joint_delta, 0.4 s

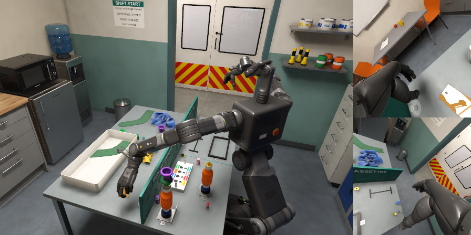R joints 100 38 -59 118 75 -110 71, 415 -130 392, 0 0 -100, 100 0 0, 96, tips 15 -12 123, 21 106 124, 4 106 125, -13 107 122, -28 104 102. L joints 51 117 -92 87 71 -60 111, 52 788 109, 0 0 -100, 58 -82 1, 31, tips 15 -24 125, 24 -70 125, 6 -70 126, -10 -41 66, -21 -40 59. Torso joints 311. Base. Camera -757 961 1009, 75 -42 -50, -47 -88 3

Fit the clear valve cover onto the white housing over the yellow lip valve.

R500501500500500500499500 L502449456417538504532499i500499500m500500500r500499499l499500500 B500500500
